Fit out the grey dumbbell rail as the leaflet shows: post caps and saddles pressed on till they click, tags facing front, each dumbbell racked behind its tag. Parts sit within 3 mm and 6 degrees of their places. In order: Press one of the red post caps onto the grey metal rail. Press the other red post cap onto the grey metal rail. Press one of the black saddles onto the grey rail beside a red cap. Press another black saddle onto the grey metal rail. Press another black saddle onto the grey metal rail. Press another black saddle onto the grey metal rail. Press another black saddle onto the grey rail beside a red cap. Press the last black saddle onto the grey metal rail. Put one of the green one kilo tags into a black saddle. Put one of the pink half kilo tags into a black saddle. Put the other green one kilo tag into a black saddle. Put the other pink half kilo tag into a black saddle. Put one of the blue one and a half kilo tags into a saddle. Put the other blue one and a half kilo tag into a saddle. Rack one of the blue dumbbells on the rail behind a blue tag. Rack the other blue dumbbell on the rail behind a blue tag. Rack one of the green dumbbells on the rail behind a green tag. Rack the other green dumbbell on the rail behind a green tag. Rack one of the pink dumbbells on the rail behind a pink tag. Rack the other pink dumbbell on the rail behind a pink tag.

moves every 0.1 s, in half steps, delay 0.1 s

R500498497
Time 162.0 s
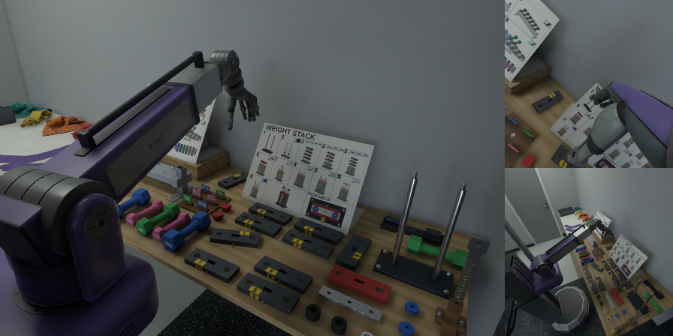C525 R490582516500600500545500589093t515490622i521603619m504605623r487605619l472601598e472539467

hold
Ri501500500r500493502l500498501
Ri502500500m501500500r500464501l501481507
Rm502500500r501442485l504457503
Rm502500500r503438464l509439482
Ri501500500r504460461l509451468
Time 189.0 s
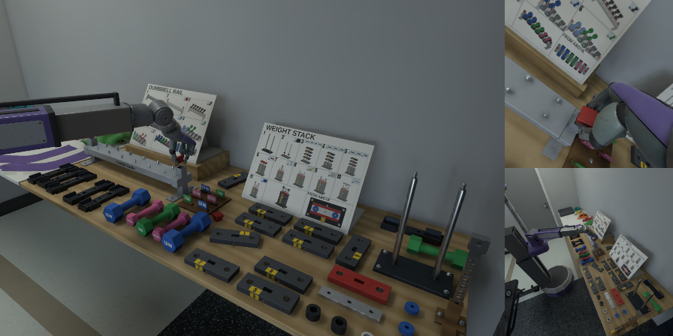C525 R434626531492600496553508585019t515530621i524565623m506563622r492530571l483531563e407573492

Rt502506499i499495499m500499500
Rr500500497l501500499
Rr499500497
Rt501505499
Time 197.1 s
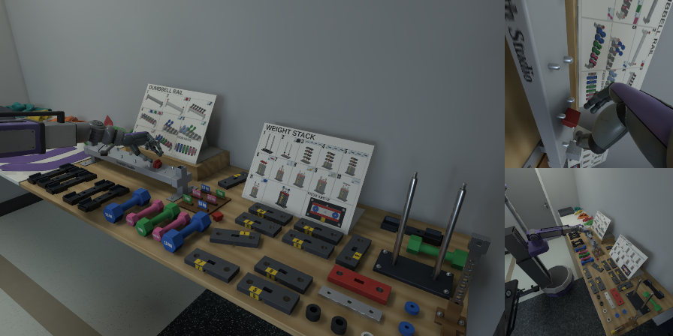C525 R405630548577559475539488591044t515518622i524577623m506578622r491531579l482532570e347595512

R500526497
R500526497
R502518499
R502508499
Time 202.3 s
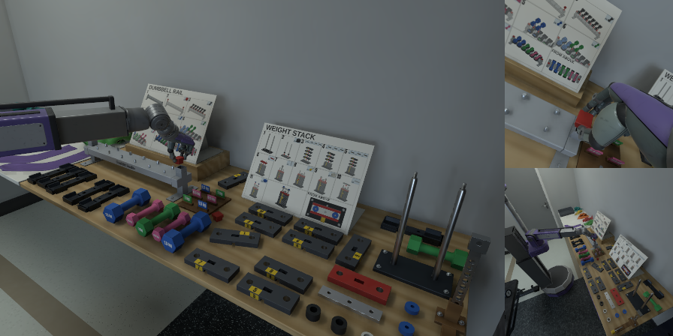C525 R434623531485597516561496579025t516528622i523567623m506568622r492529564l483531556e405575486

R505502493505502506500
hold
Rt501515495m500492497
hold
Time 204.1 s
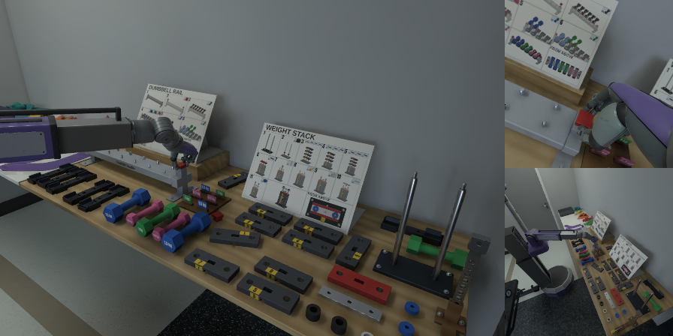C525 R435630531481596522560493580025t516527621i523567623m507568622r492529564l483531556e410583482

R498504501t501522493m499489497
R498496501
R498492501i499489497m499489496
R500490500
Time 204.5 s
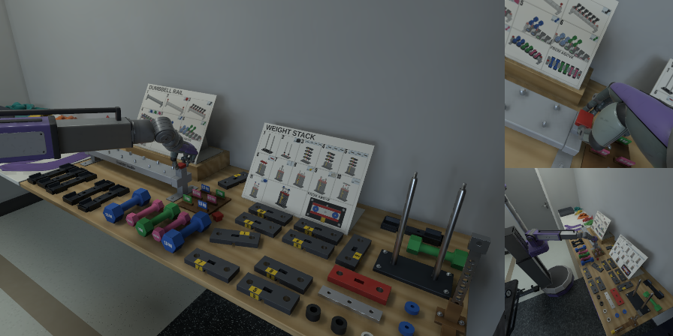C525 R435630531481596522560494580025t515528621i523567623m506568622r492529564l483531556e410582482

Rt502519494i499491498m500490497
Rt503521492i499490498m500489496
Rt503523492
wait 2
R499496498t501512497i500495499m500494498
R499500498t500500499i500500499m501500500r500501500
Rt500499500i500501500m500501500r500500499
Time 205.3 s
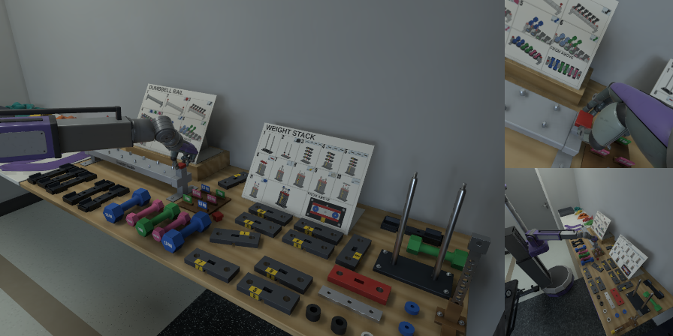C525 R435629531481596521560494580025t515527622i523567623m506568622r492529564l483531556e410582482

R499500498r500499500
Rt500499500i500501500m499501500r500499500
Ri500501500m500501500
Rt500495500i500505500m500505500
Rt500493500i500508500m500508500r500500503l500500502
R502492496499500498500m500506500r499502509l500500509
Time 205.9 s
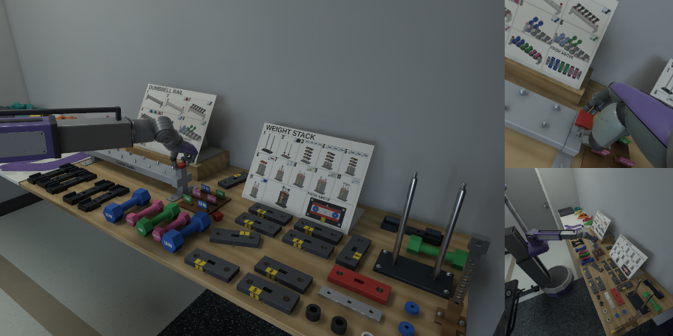C525 R435630531481596522560494580031t515524622i524570623m506571623r492528565l483531556e410582482

R508482491l499501511
R519476476497504497500r499501505l499501507
R534480459493506495500r500501503
R550488438491508492500r500501503l500501502
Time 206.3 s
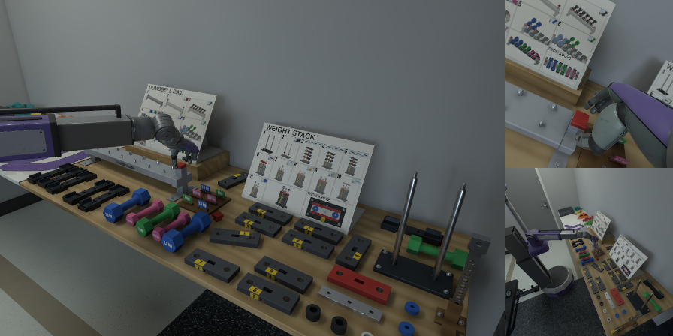C525 R437627529482596521561494579044t515518622i524577623m506577623r492530574l482532566e411580481

R568496422488512492500l500501503
R579512407487514490500r500501503l500501505
R585528402484514487500
R588552400483514488500l500500501
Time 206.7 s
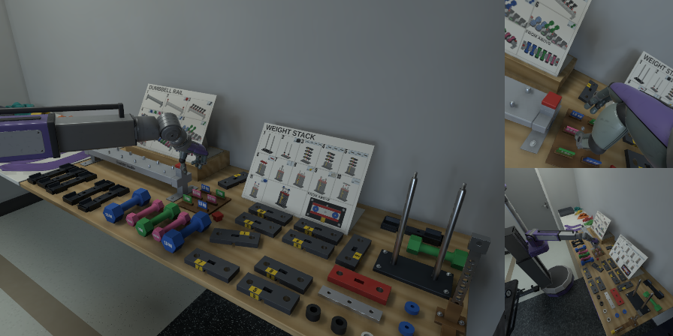C525 R450627514489598515566496575044t515518622i524577623m506577623r492531577l482532568e418578472

R587572404483516488500l501500501
R574580414484514490500
R561574429488510492500
R542556450492508494500
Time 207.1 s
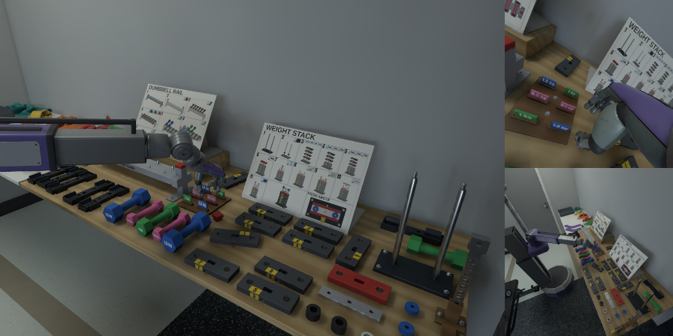C525 R468640494497600505573499568044t515518622i524577623m506577623r492532578l482532570e428587461

R526538469493506495500
R511518486
R503506495
hold
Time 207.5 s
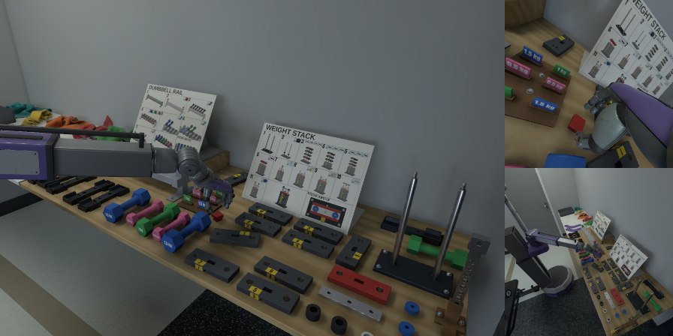C525 R474649487500600500576500565044t515518622i524577623m506577623r492532578l482532570e432594457

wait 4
R498498501
hold
hold
hold
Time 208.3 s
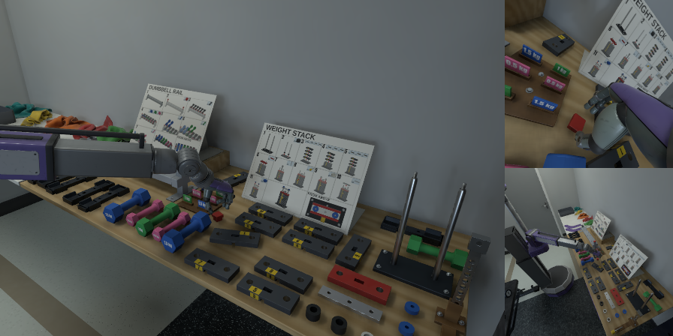C525 R474649487500600500576500565044t515518622i524577623m506577623r492532578l482532570e432595457

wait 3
R493504501
R490512500
R493520501
R497524500
R498522501
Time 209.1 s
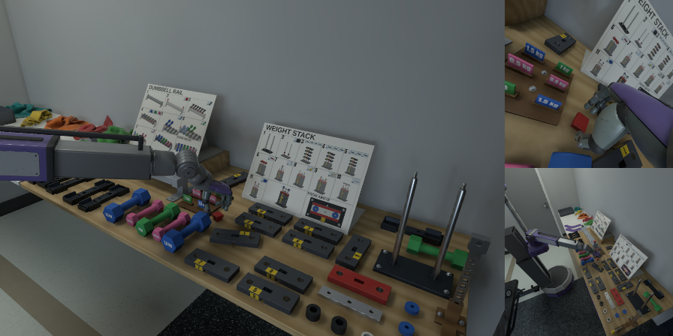C525 R473651487500600500576500565044t515518622i524577623m506577623r492532578l482532570e431597457

R497516500
R499508498
hold
R500498500
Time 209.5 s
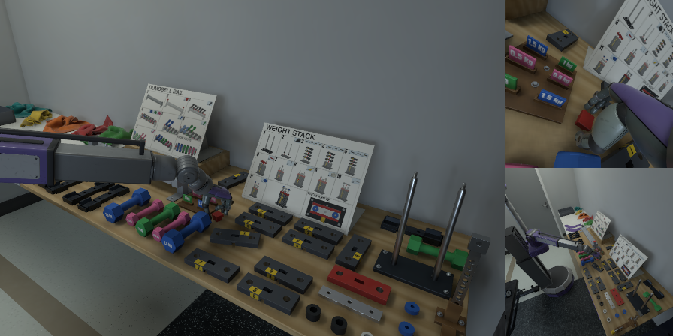C525 R473655487500600500576500565044t515518622i524577623m506577623r492532578l482532570e431600457

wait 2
Rt500503500i500497500m500497500
R499500498t500507500i500493500m500493500
Rt500510500i500490500m500490500
Rt500502500i500501500m500499500
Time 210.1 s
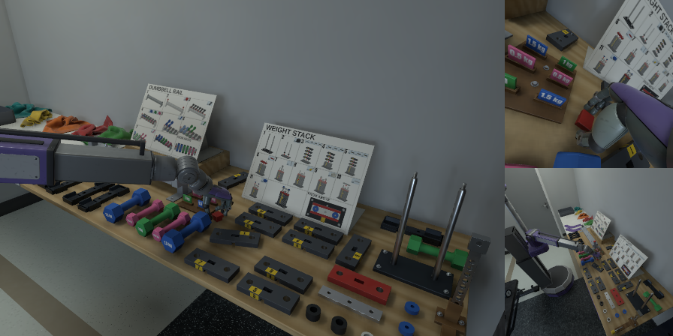C525 R473655487500600500576500565036t515522622i524573623m506572623r492532578l482532570e431600458

Rt501509498i500497500m500496499r500499497l500500498
Rt500499500i500499500m500498500r499500500l500500501
Rt500498500m500496500l500500501
Rt500501500i500501500m500499500
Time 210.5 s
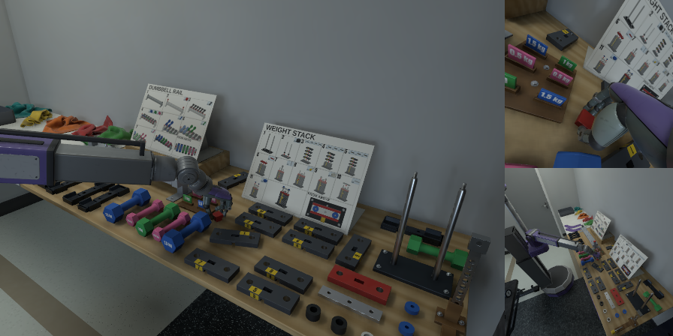C525 R473655487500600500576500565028t515526622i524570623m506569623r491531578l482532570e431600457

Rt501514496i499496499m500497498r500499497l501500498
Rt502522493i499492498m500492496r501499496l502499496
Rt502522493i499489498m500488496
Ri499488497m500487495r500499496l502499496
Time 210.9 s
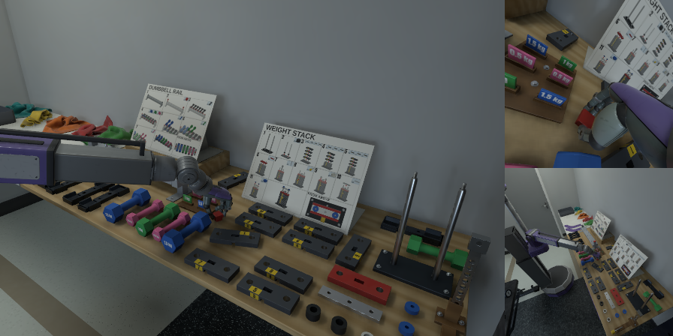C525 R473655487500600500576500565025t516529621i523569622m506568622r492531576l482532568e431600457

Ri499488498r500499496l502499496
Rr500499496
Ri499490498m499488496r500499496l501499496
hold
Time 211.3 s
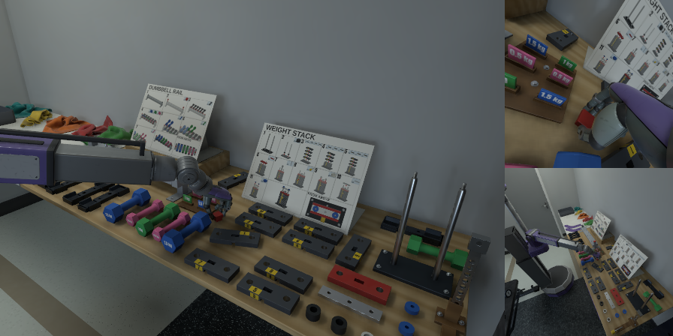C525 R473655487500600500576500565025t515528621i524568623m507568622r492530572l484530563e431600457

Rt502521492r500499496l500500497
R498490501r500499496l500500498
R498476501500498500500
R491456505500496500500r500500496l500501498
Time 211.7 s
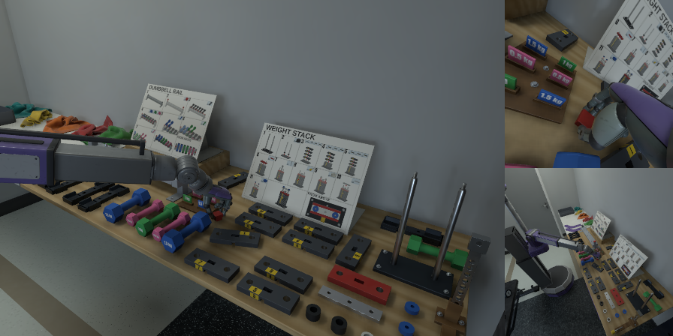C525 R473654487500600500576500565025t515528621i524568623m506568622r492529568l483530559e431600458

R482438512500494500500
R463420528500488500500
R445408540500482500500r500500497l501500499
R422404556500474500500
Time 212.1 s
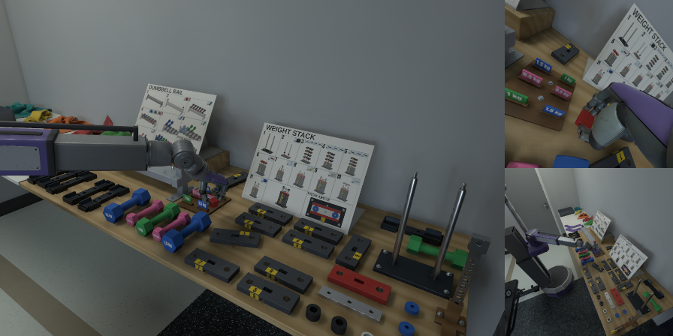C525 R468641491500600500572500570025t515528621i524568623m506568622r492529566l483531557e428590459

R406410569500468500500
R397426576500466500500
R395446580501464502500
R392468583500462503500
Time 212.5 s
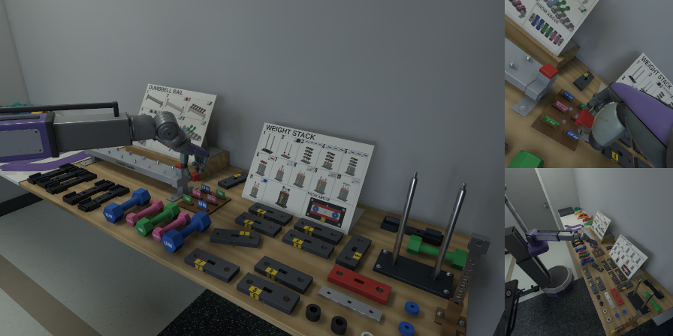C525 R449625505501600500555500584025t515528621i524568623m506568622r492528565l483531556e416575467

R392484583500462503500
R391494581501462502500
R392498580501464502500
R392500580501464502500
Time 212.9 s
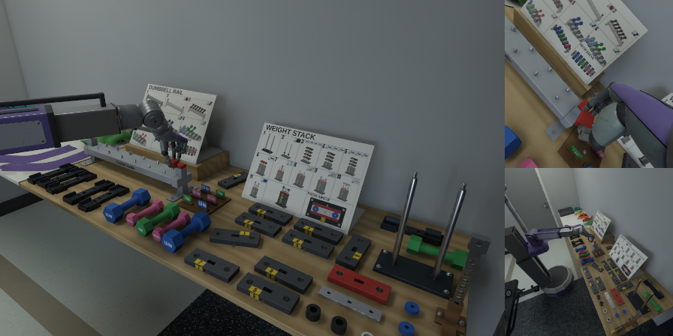C525 R428621522501600499531500595025t515528621i524568623m506568622r492528565l483531556e403571479

R392502580501464502500
R391502581501462502500
R391500581501462502500
R392500580501462502500
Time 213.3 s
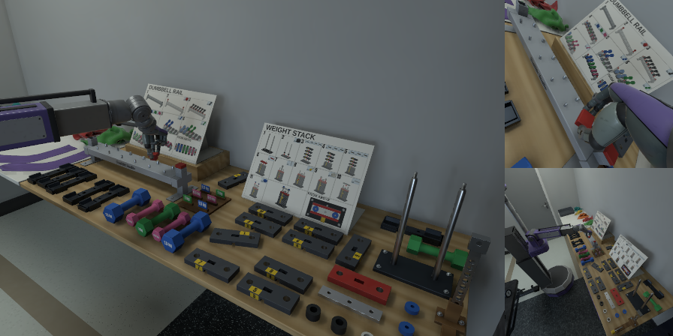C525 R406622538501600499506500600025t515528621i524568623m506568622r492528565l483531556e390571492

R392500580500462503500
R394500582500464503500
R392500583501464502500
R392500580501464502500
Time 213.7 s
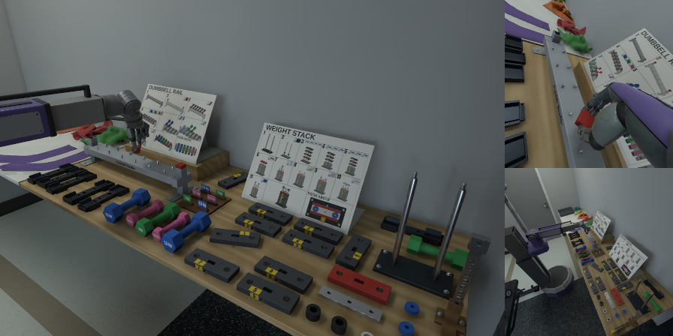C525 R384622555501600499481501598025t515528621i524568623m506568622r492528565l483531556e378571507

R391500581501462502500
R391500581501462502500
R392500580501464502500
R394500579501464502500
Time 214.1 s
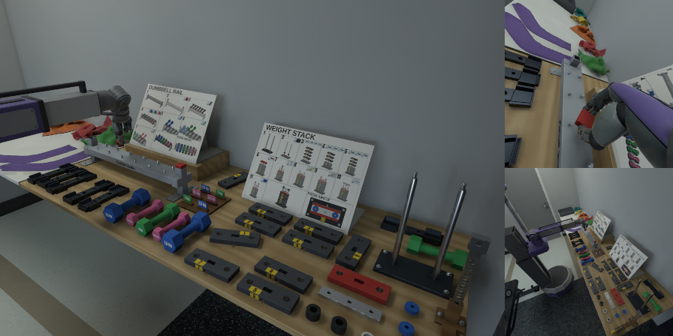C525 R362622571501600499456501590025t515528621i524568623m506568622r492528565l483531556e366571524

R394500579501464502500
R392500580501464502500
R392502580500464503500
R394506579500464503500
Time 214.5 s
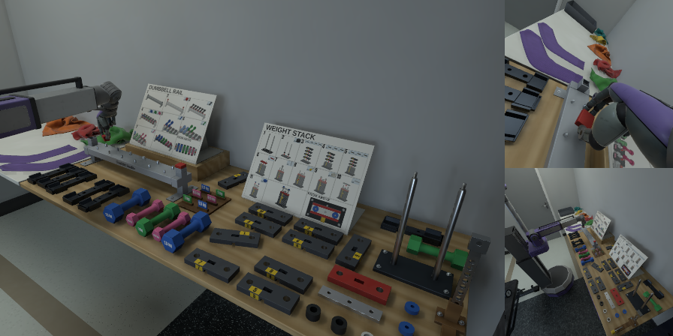C525 R340622588501600500435501576025t515528621i524568623m506568622r492528565l483531556e353571543

R401508575501464502500
R414508565501470502500
R432508550501476502500
R454506532501484502500
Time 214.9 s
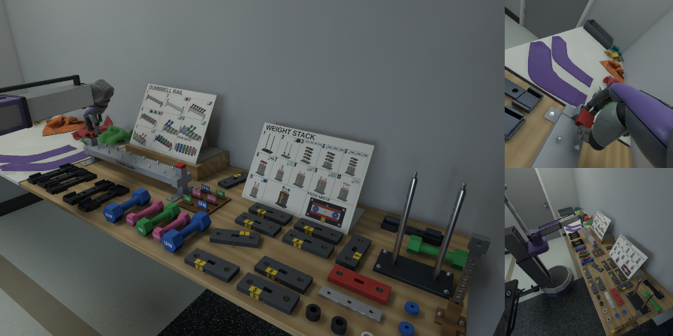C525 R321624602501600499419501559025t515528621i524568623m506568622r492528565l483531556e340573563

R472502520501490502500
R488498507
hold
R500498497
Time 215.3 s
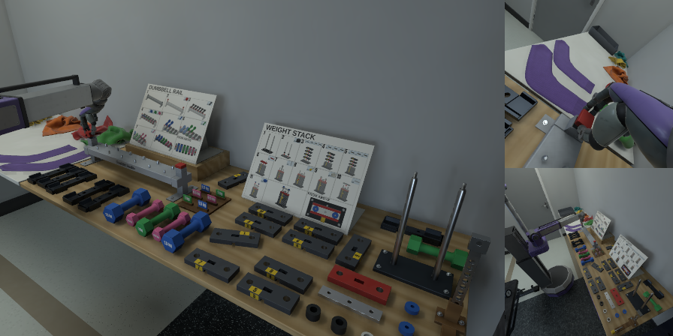C525 R316625606500600499415500553025t515528621i524568623m506568622r492528565l483531556e335574570

hold
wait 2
R502496496
R503494495
hold
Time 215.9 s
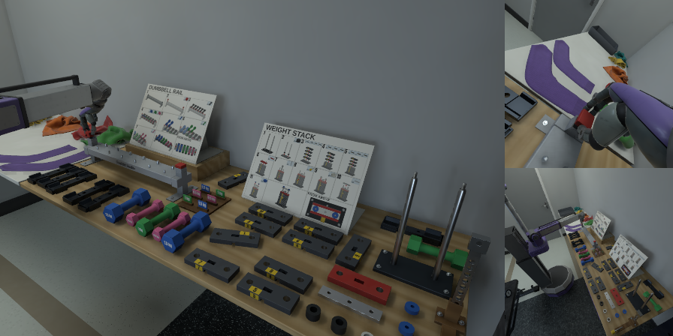C525 R316625606500600500416500554025t515528621i524568623m506568622r492528565l483531556e335574570

R505496496
hold
hold
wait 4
R502500499500494500500
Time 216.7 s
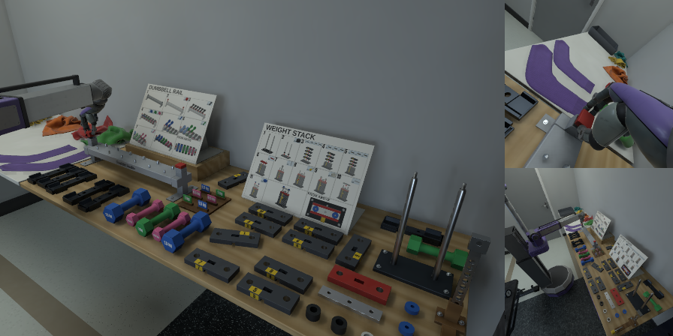C525 R316625606500600500416500554025t515528621i524568623m506568622r492528565l483531556e336574570

R503502500501488502500
R503506500501488502500
R502506499
R500510497
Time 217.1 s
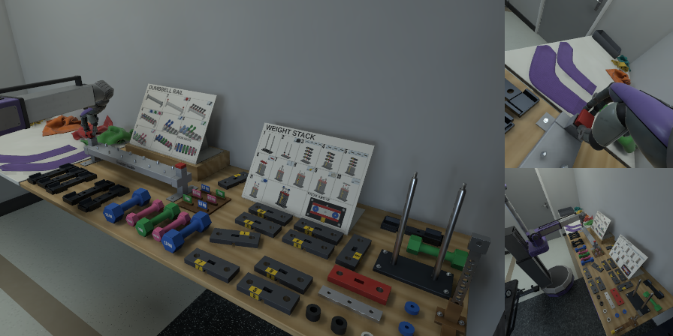C525 R317626607499600500412500548025t515528621i524568623m506568622r492528565l483531556e337575572

R500512497t501520493i498489498m500489496r500500498
R500516497
R500518497
R500516497
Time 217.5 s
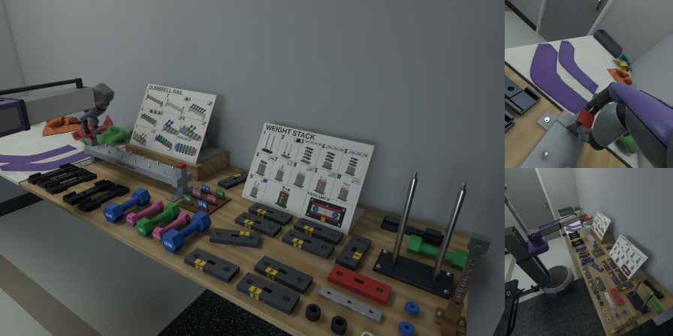C525 R317629607499600500412500548025t515528621i523568623m507568622r492528564l483531556e337577572

R502514499
R502514499
hold
R502504499
R502494499
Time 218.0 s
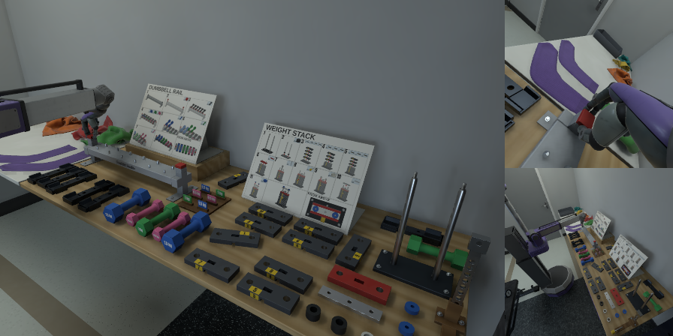C525 R317630607499600500412499548024t515528621i523568623m507567622r492528564l483531556e337579572

R500492497
R500490497
R500490497
R500490497
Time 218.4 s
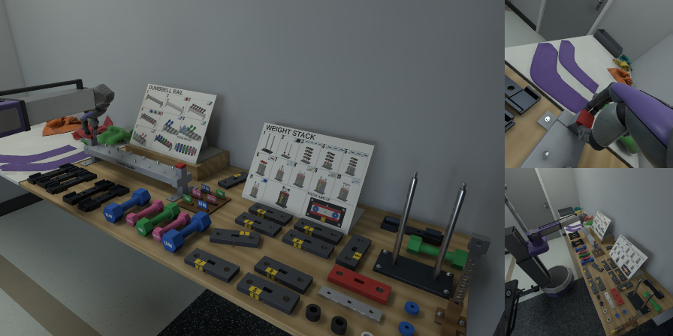C525 R317630607499600500412500548025t515528621i523568623m507567622r492528564l483531556e337578572

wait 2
R500494497t501511497i500495499m499494498r500500499
R500498497t500500499i500500499m500500499r500500501
Rt500499500i500501500m500501500r499500500
R502498499r500500499
Rt500499500i500501500m500501500r500500499
Ri500501500m500501500
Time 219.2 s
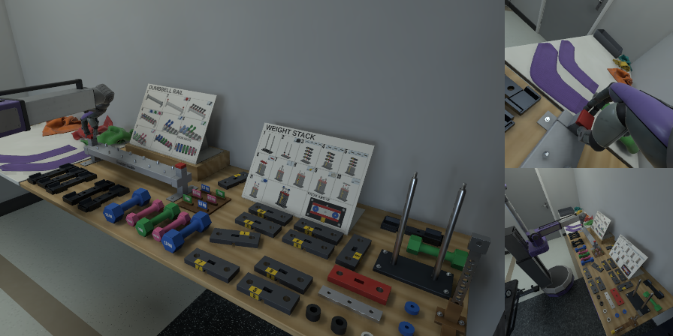C525 R317629607499600500412500548029t515525622i523570623m507569622r492528565l484530556e337578572

Rt500495500i500505500m500505500r500500501l500500501
Rt500493500i500507500m500507500r499501506l499500506
Rl500499507
Rr499502509l499501509
Rt500499500i501500500l500501505
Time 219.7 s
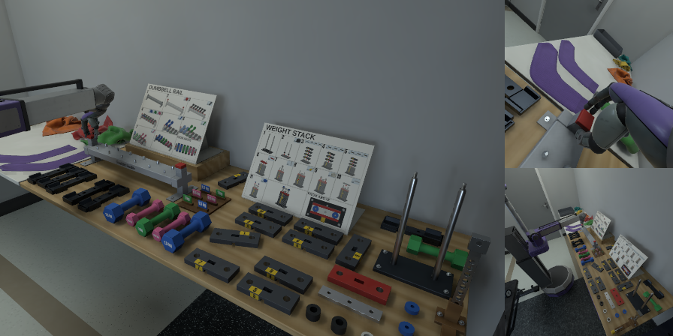C525 R317630607499600500412500548041t515520622i523576623m507576622r492529569l483530561e337578572

R499492493t500497500i500502500m500503500r500502506l500501504
R497484490i500502500r500501503l500501502
R488478479502502499500r500501502l500501505
R479478465
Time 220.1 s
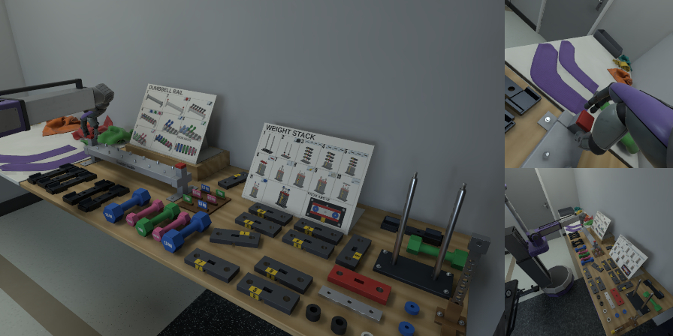C525 R316628606499600500412500548046t515517622i523578623m507578622r492531577l483531566e337577571

R469488446500502500500
R458502429500502500500
R446522412500504500500l500501501
R436538400500504500500
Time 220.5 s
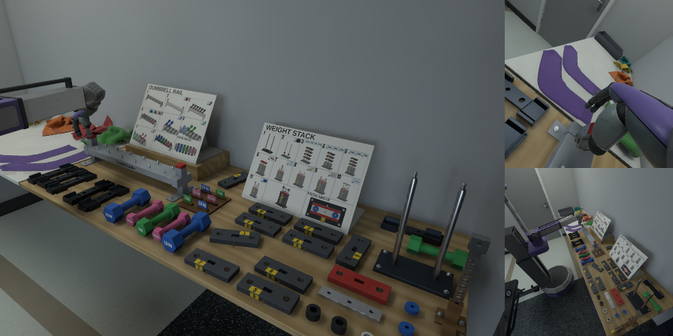C525 R310627597500600501413500549048t515516622i523579623m507579622r492532578l482532570e331575561

R438556398498504501500
R440570402498504501500
R446576412498504501500
R458566429500504500500
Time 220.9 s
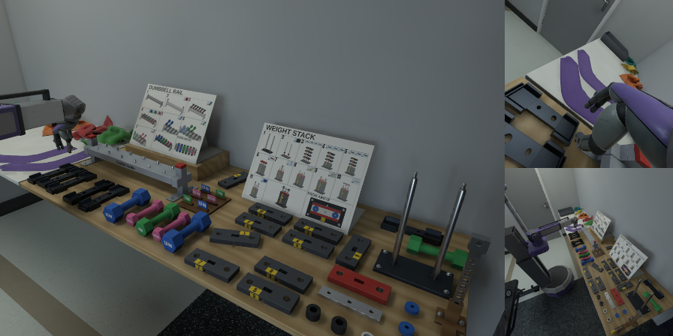C525 R297638577500600500415500552048t515516622i523579623m507579622r492532578l482532570e319585541

R470550450
R481532467
R490514482
R497504490
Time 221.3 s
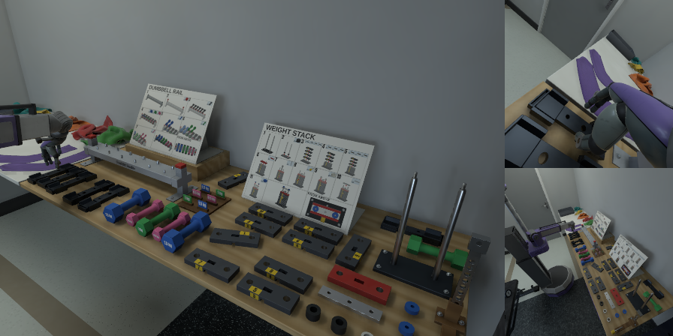C525 R290649566500600500416500554048t515516622i523579623m507579622r492532578l482532570e312594529

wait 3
R502498499
hold
R500500500
hold
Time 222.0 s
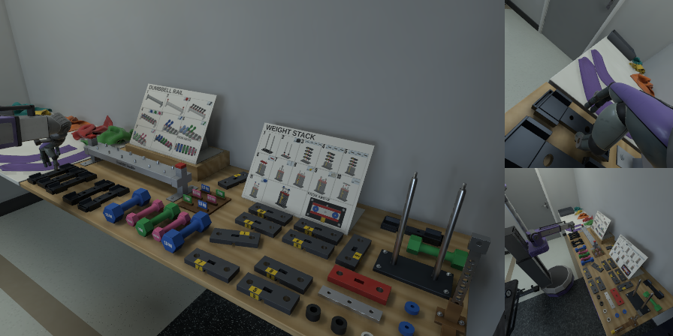C525 R290650565500600500416500554048t515516622i523579623m507579622r492532578l482532570e312595528

hold
hold
hold
R502498499
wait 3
R503504497
R504512499
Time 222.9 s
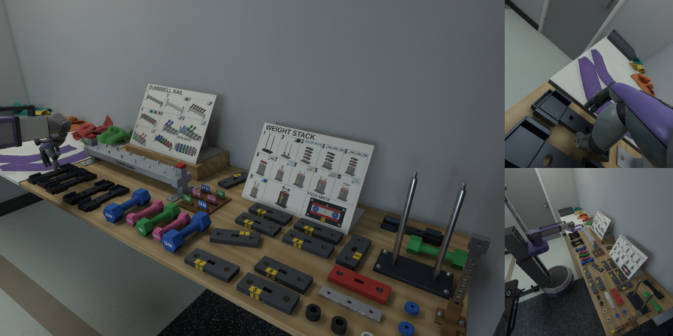C525 R290650565500600500416500554048t515516622i523579623m507579622r492532578l482532570e312595529

R503520500
R502524499
R500522497
R502516499
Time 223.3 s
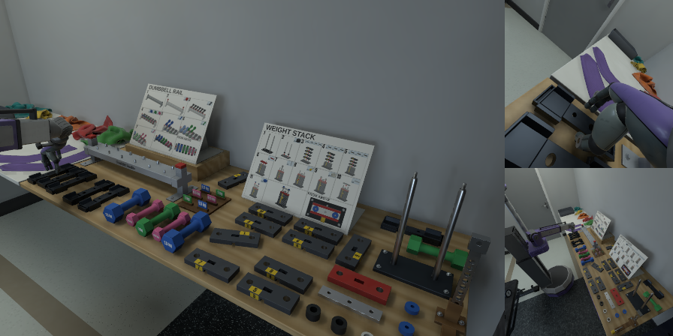C525 R290655565500600500416500554048t515516622i523579623m507579622r492532578l482532570e312598529

R502508499
hold
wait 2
Rt500503500i500497500m500497500
R502500499t500506500i500493500m500494500
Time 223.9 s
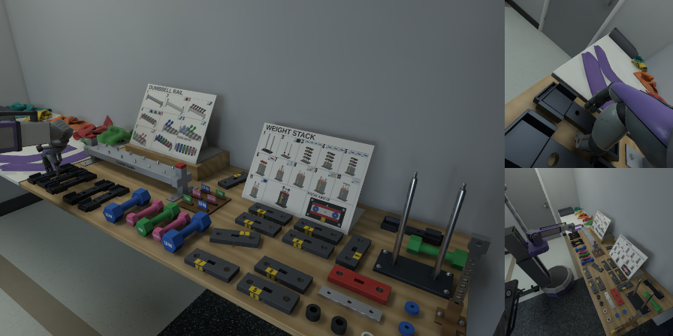C525 R290657565500600500416500554048t515516622i523579623m507579622r492532578l482532570e312600529

Rt500509500i500490500m500491500
Rt500509500i500489500m500489500
Rt500508500i500490500m500489500
Rt500499500i500502500m500499500
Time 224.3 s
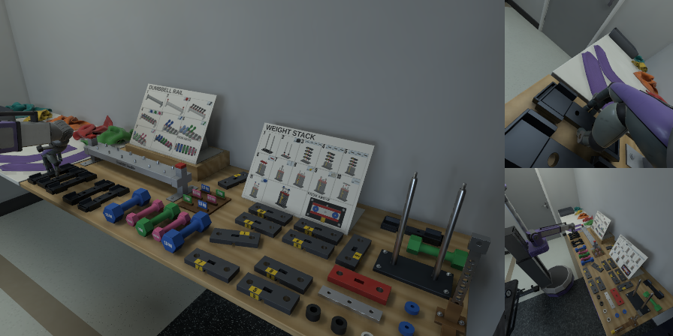C525 R290657565500600500416500554031t515523622i524569623m507570623r492532578l482532570e312601529

Rt501508498i500498499m499499499r500499498l500500499
Rt502518494i499493498m499495497r500499496l501499497
Rt503524492i499488497m499490496l502499496
Rt502522493m500489496r500499496l502499496
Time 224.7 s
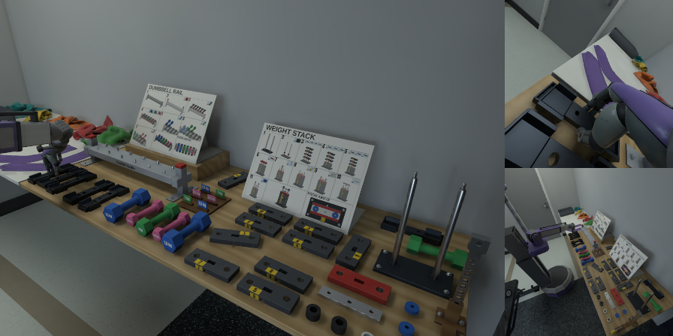C525 R290657565500600500416500554030t515525621i524569623m506569623r492531576l482532568e312601529

Rt502522493i498486497m500487496r500499496l502500496
R500492497m500488496r500499496l501499496
R500484497r500499496l501499496
R500468497t502523492r500499496l500499496
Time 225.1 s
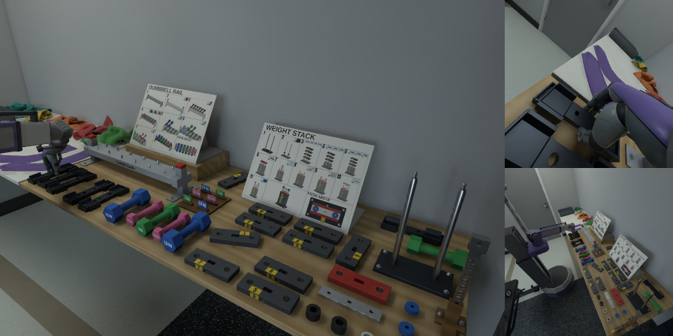C525 R290656565500600500416500554029t515525622i523568623m507568622r492530572l484531563e312600529

R502450499
R502430499r500499496l500500498
R502416499
R505408503t503523492r500500496l501501498
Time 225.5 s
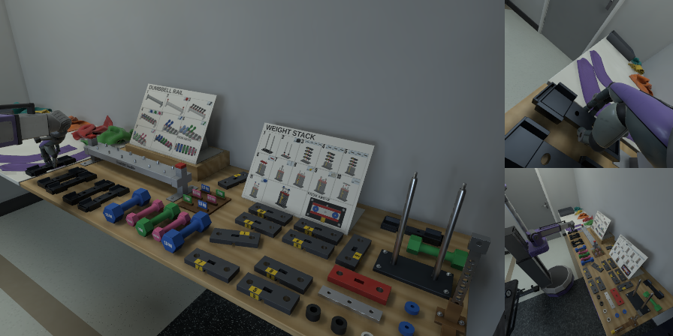C525 R290645565500600500416500554029t515525622i523568623m507568622r492529568l483530559e312593529

R513406510
R529412520
R546422535r500500497
R566438549
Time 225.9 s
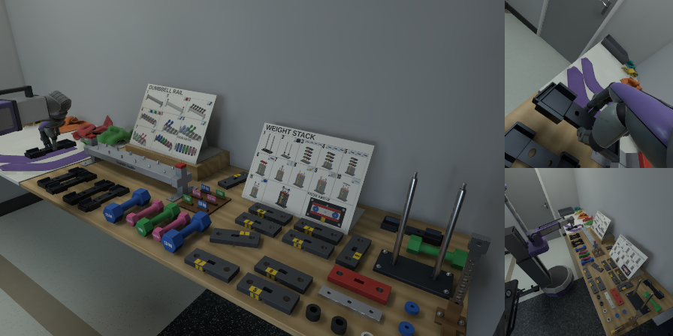C525 R294627568500600500416500554029t515525622i523568623m507568622r492529566l484531557e314577531

R583458564
R596476574
R600490578
R595502575
